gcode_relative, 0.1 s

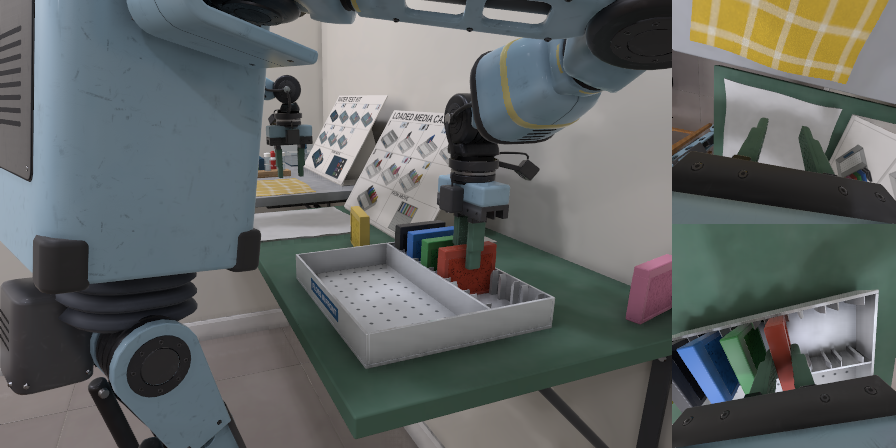R 338 -298 66, 0 0 -100, -41 -91 0, 20. L 490 312 114, 0 -1 -100, 91 -42 0, 44. Base. Camera -276 -643 308, 67 69 -27, 71 -70 -1

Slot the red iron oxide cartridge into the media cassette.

T1 G91 G1 X0.4 Y-0.1 Z0.7 A0.1 B-0.1 C0.0 S43.5
